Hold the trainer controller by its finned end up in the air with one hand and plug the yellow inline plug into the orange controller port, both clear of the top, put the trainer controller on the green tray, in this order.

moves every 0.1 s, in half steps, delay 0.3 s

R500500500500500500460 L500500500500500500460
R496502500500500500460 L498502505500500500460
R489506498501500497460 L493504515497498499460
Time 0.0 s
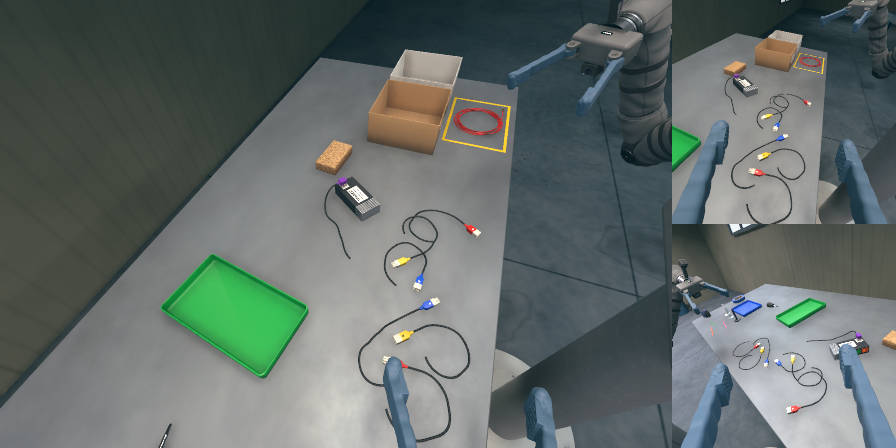C551 R591579387420533449449510586124e687628409 L528589271518542589598502479124e569621186

R477512496504500494460 L484508532493496498500
R462518495507500491460 L474512552489492498460
R447524494508502486460 L462516576484490497474
R435530492509502484460 L451522597480486497500e416468520
R431532491511502483460 L443524611475484496500e400458530
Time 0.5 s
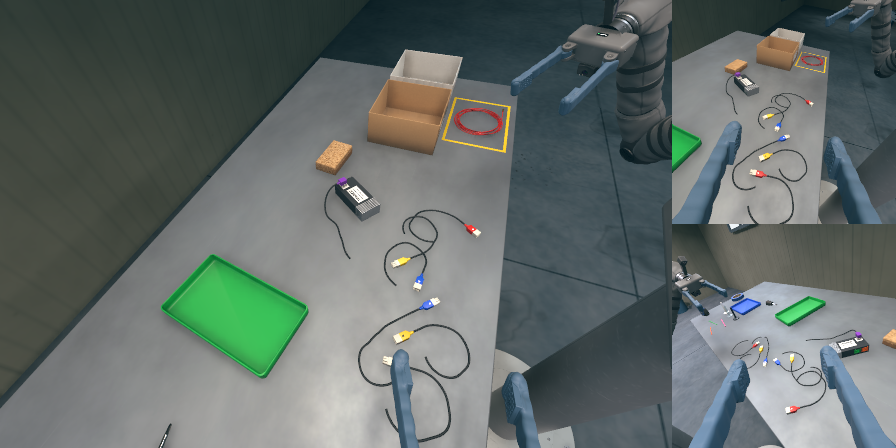C551 R588581387421535449449510586084e686628411 L527590274517544588598501480085e567621186

R435530492511502483478 L439526618475482495500e389452541
R447524494508502488500 L436528622475482495500e387450557
R463518497505502492500 L437528624475480495500e387456574
R478512498 L440530625473480497500e392462593
L444532625473480497500e399470612
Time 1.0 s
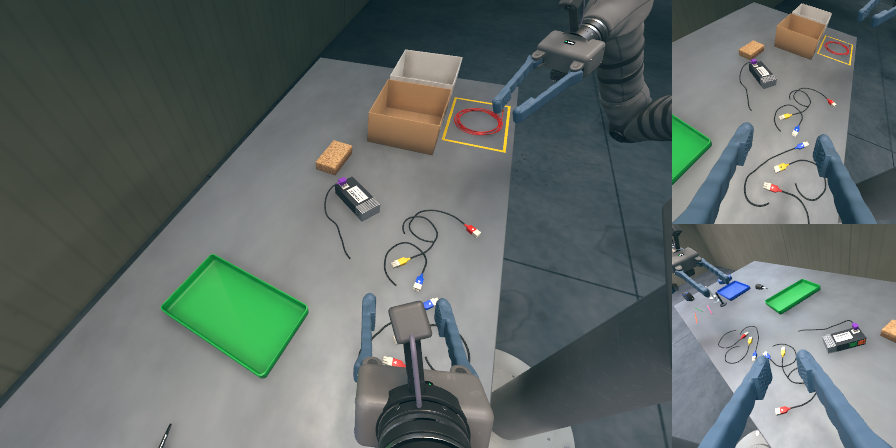C551 R575587385426547452451510587030e680619421 L517595295511558581599495489072e550613191

R496502500 L453538626471478496500
R498500501500500500500 L462542627470478494500
L471548630468478495500
L478552630466478495500
L484556630464476496500
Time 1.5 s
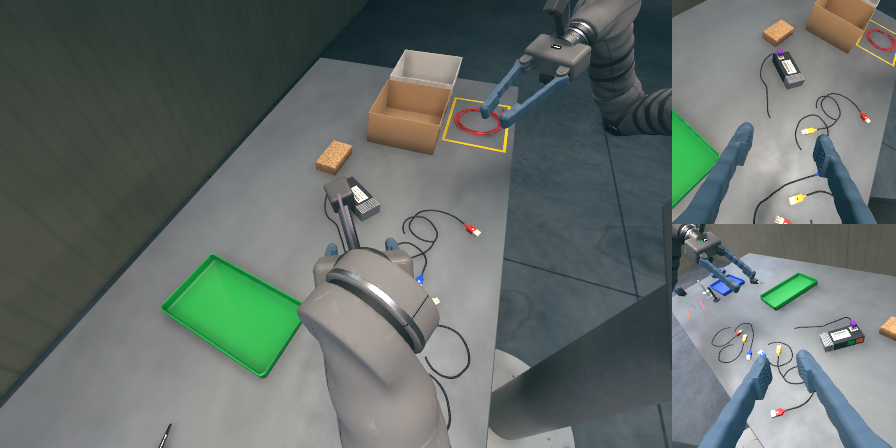C551 R571589385427550454452510587030e676616425 L505602322504573568599490504072e527605211

L488556628464476494500e455448649
L495556625464476494500e462428644
L501556619464476494500e470418643
L512558613462474495500e483416645
L524558604462474495500e500422649
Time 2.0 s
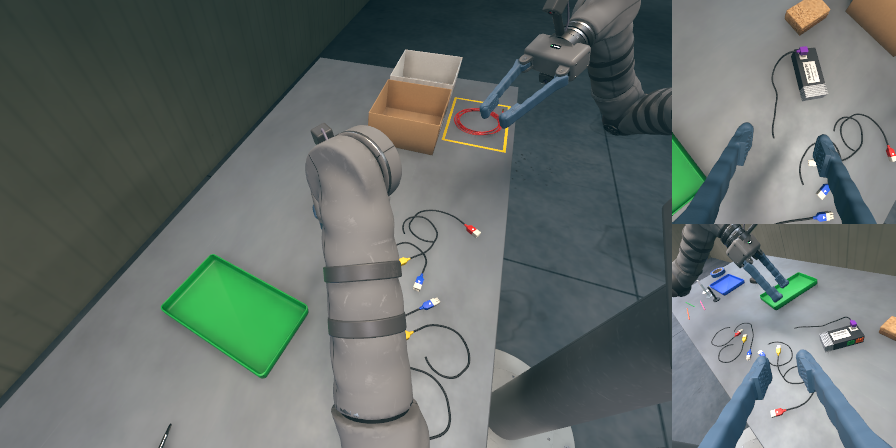C551 R571589385427551454452510587030e676616425 L501614348499588548597489522072e515597241

L534558596461474493500e514426653
L540556590461474493500
L541550581464476494500
L537544572468480495500
L531534555475484496500
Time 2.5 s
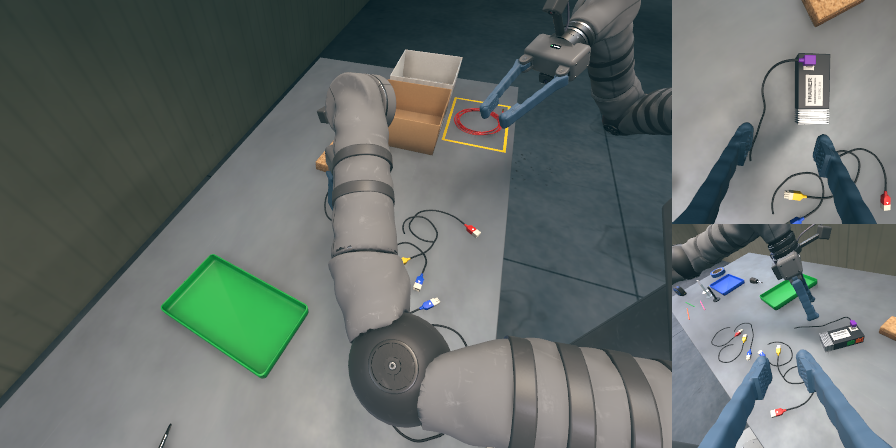C551 R571589385427551454452510587030e676616425 L506626371498598521591493542072e512581272

L523524538482490498500
L513512523
L506506511496496501500
hold
hold
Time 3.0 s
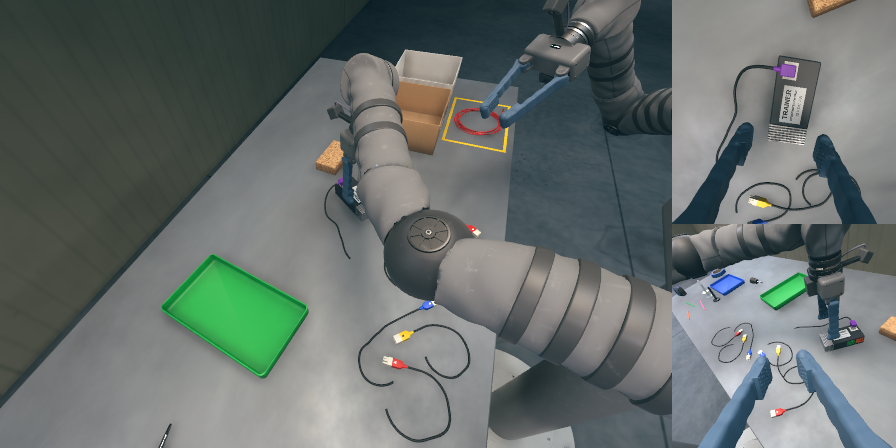C551 R571589385427550454452510587030e676616425 L512634383500600501585499553072e523574299

hold
hold
L500508500
L500520500
L502538499
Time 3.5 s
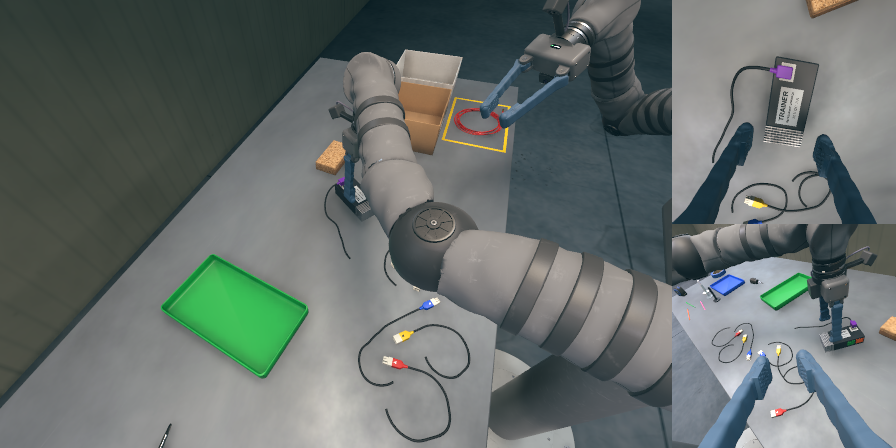C551 R571589385427550454452510587030e676616425 L513634384500600500584500554072e524574302

L502556499500502500500e504522499
L503566501e504528499
L503568501
L502556499502500499500
L500540500
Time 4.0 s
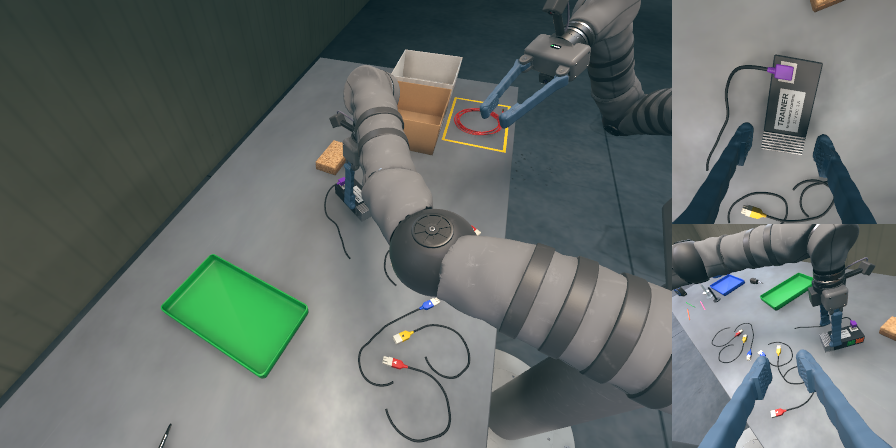C551 R571589385427550454452510587030e676616425 L513641384500600500584500554072e525576301

L500524500
hold
hold
hold
hold
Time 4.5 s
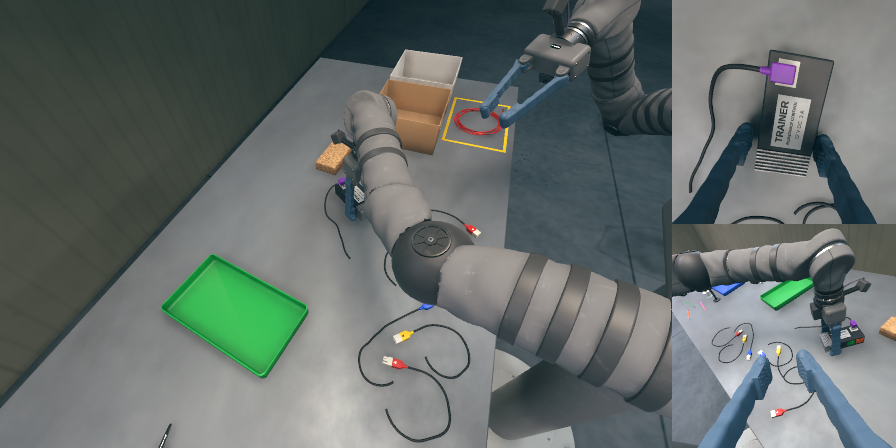C551 R571589385427550454452510587030e676616425 L513651384500600500584500554072e526581301

L500500500500500500460
L499500498500500500460
L500500500500500500460
hold
L500500500500500500460
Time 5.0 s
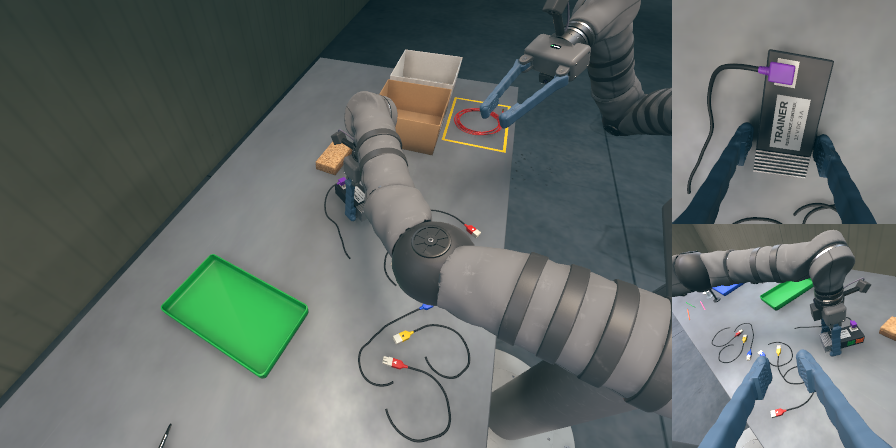C551 R571589385427550454452510587030e676616425 L513651384500600500584500554072e526582301

L500500500500500500490
L500496500500500500490
L500490500500500500490
L500476500
L500460500502502499500
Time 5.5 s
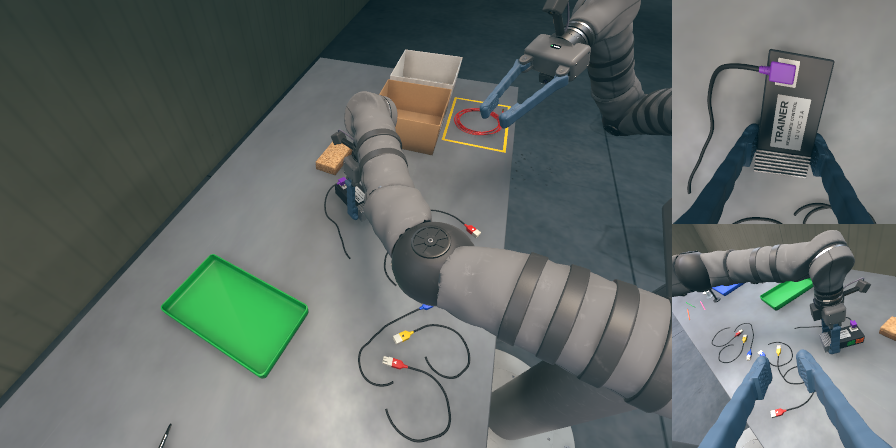C551 R571589385427550454452510587030e676616425 L513651384500600500584500554055e526582301

R496502500502500499500 L496444500508502499500
R489506498503500497500 L492432496514504497500
R475512495504500494500 L489428493522506496500
R457520493507500489500 L484426491530508495500
R436530489509502484500 L481428490537510495500
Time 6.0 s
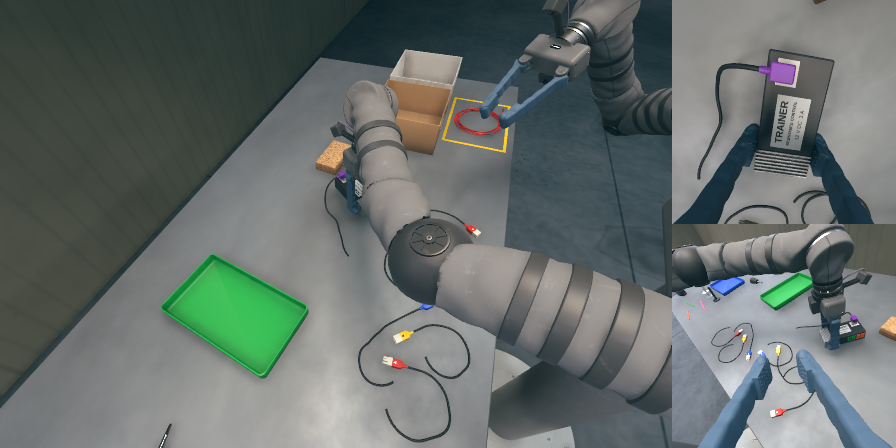C551 R571589385427551454452510587030e676616425 L513644384500600503585498553055e524579300

R418540486513502478500e400464530 L479432489542510493500
R409548478516502473500e377462524 L476434487546512492500
R404556471519502470500e361460517 L476434487546512492500
R407562462522502466500e355456507 L474434486548512493500
R411566454524502466500e351454495 L475436486548512493500
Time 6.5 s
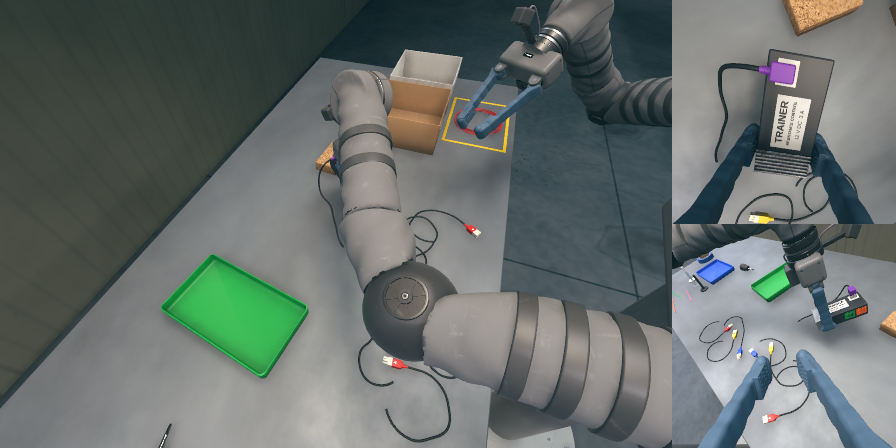C551 R559594383433561457453510588030e665611430 L510629382505597526588483545055e516578285

R416568446525504463500e351452483 L472442483548512493500
R422570439525504463500e352450469 L467446480547512493500
R433570435527504462500e359442465 L463454475547512493500
R447570432527502462500e371430462 L457462471547510493500
R464568430527502462500e380422459 L453468466548510491500e519562442
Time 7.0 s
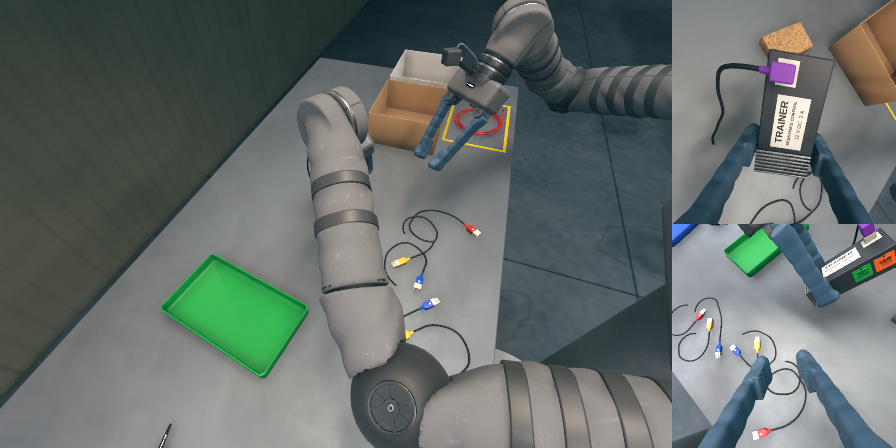C551 R540608374451581468456508590030e635603431 L504617379514582556589465528055e512587267

R479568427524502461500e390426451 L449472466547510493500
R492568426523502464500e397432442 L448474464547512493500
R501566427523502464500e405446433 L448476464547512493500
R505560432522502466500 L448476464547512493500
R508550440517502472500 L451476465546510492500
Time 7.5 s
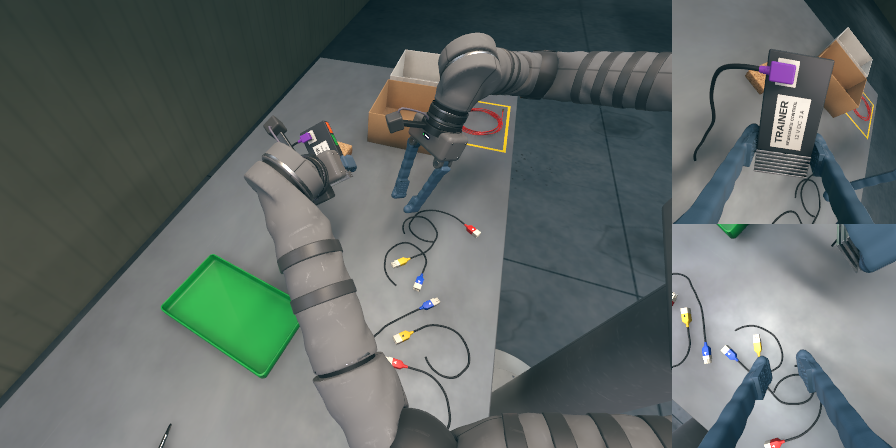C551 R530623360476596485459504591030e607589423 L495609373524558578589454507055e515598254

R506538453513502478500 L453476466542510493500
R506526466510502486500 L461480470537508495500
R503516480505500492500 L468484478529506498500
R502508489502500495500 L479488484520504497500
L486492490514502497500
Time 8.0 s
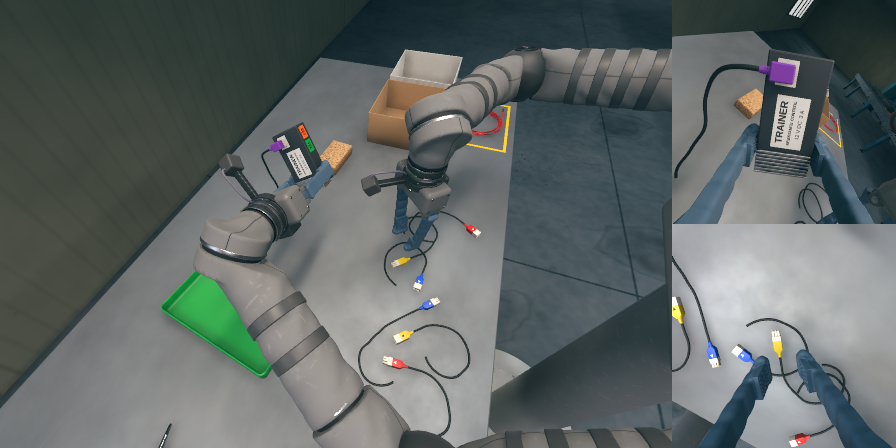C551 R531634347497600498461501592030e590581410 L484604366534530589585450484055e518606249

hold
R500500500
hold
hold
hold
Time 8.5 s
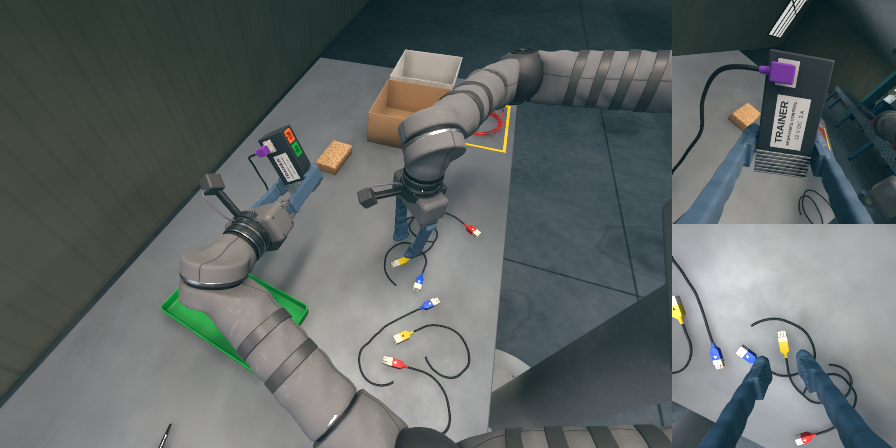C551 R531635345500600500462500592030e587580406 L481602363536517591584451476055e519607250

hold
hold
hold
R500508500
R500520500e501502502
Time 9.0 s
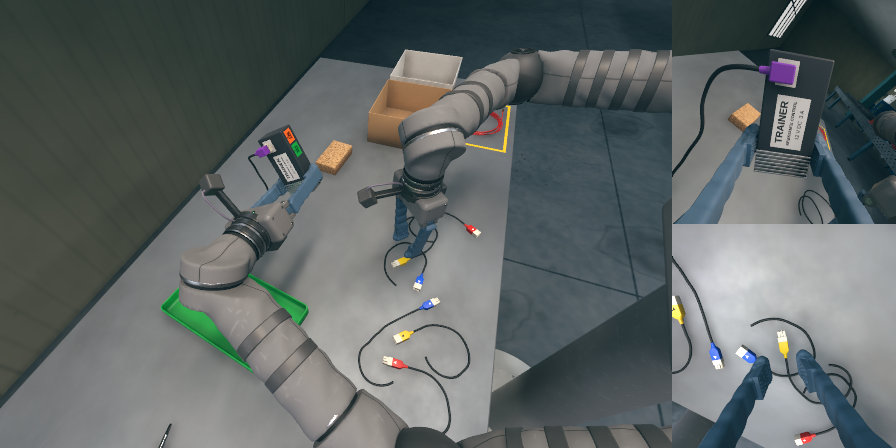C551 R531635345500600500462500592030e587580406 L481602363536517592584451476055e519607250

R500538500e503506501
R500554500501500502500
R500566500
R500568500
R500556500
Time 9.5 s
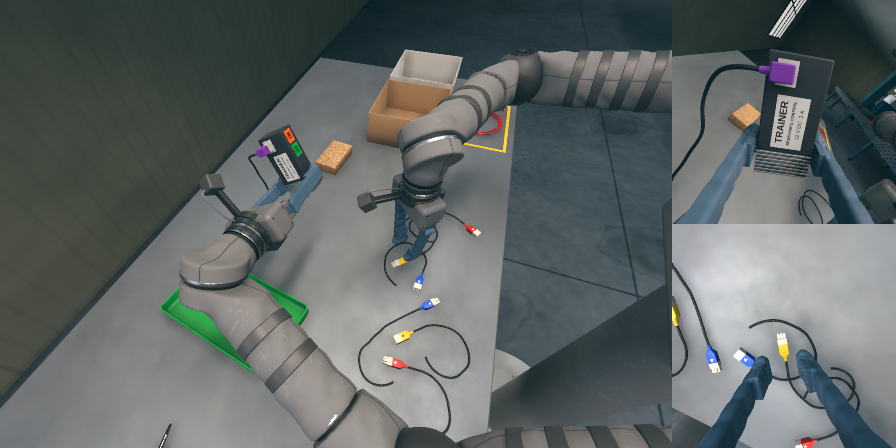C551 R531639345500600500461500592030e588581406 L481602363536517591584451476055e519607250

R500540500
hold
R502510499
hold
hold
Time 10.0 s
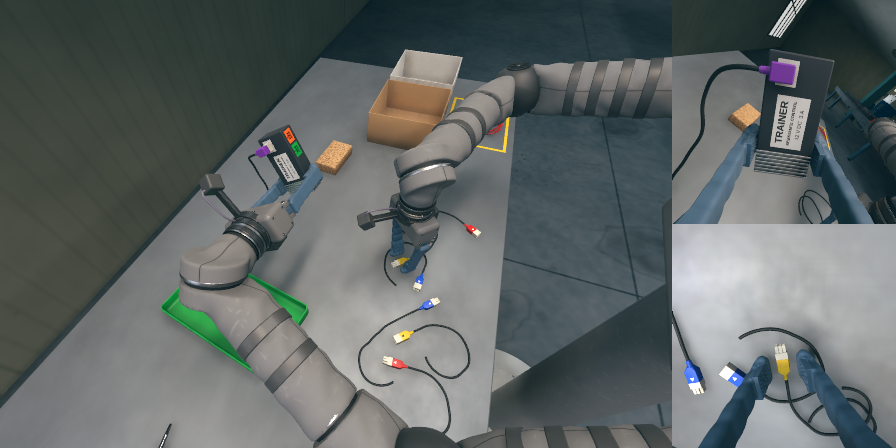C551 R531651345500600500461500592030e589587406 L481602363536517591584451476055e519607250

R500502500500500500470
hold
hold
hold
hold
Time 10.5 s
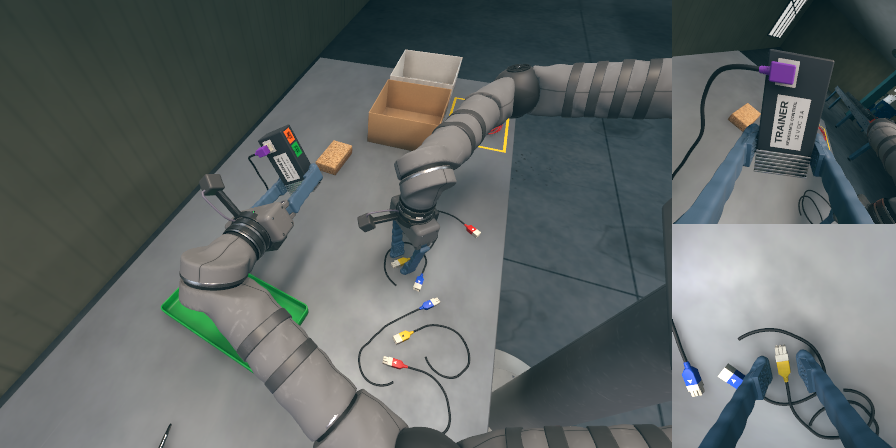C551 R531652345499600500462500592030e589588406 L481602363536517591584451476055e519607250

hold
R500498500
R500492500
R500484500
R500470500
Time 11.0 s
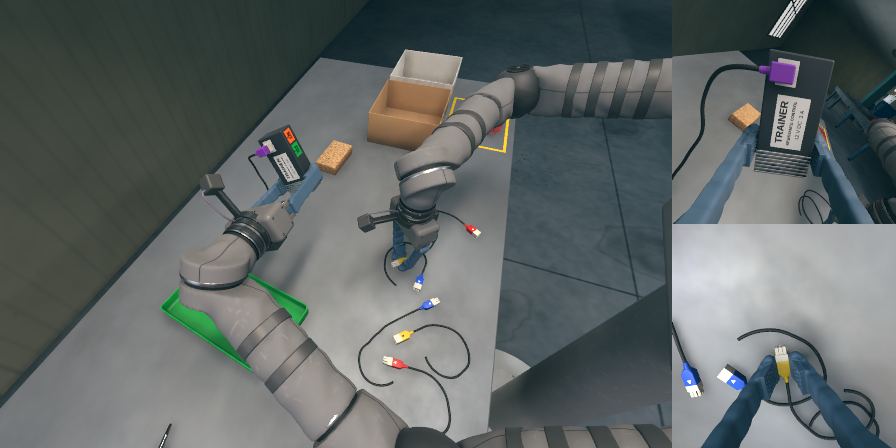C551 R531652345499600500461500592013e589588405 L481602363536517591584451476055e519607250

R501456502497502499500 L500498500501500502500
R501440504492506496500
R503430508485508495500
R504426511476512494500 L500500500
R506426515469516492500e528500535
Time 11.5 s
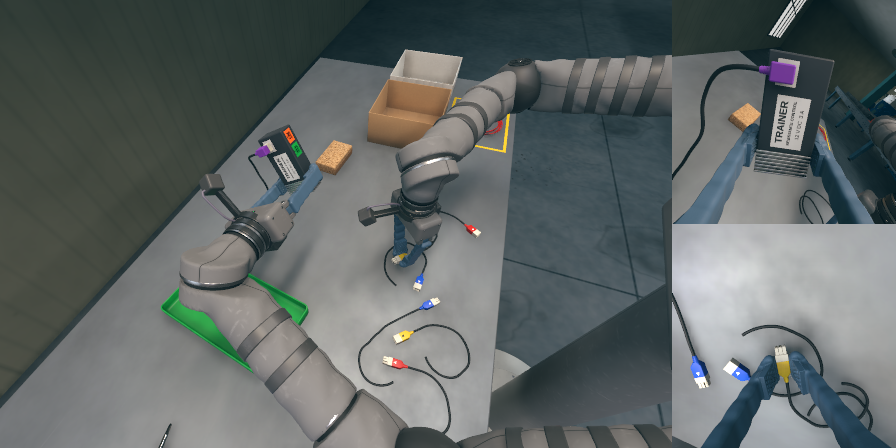C551 R531646345500600499462500592013e589585406 L481602363536517592584451476055e519607250

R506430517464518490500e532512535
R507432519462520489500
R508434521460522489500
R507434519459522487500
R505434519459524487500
